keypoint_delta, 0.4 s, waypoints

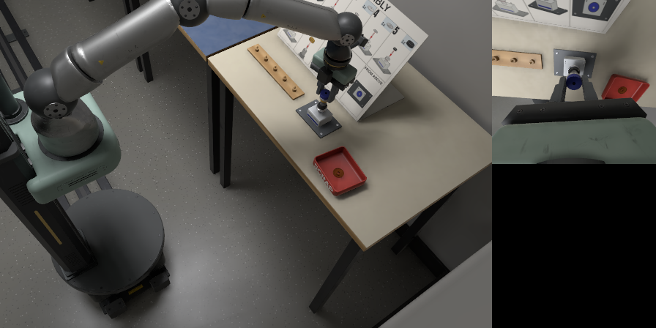R 264 918 815, 0 100 0, 70 0 -72, 29. Base. Camera 1030, 4 84 53, 100 -5 0

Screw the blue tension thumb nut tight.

R500500500490500513510500487 B500500500
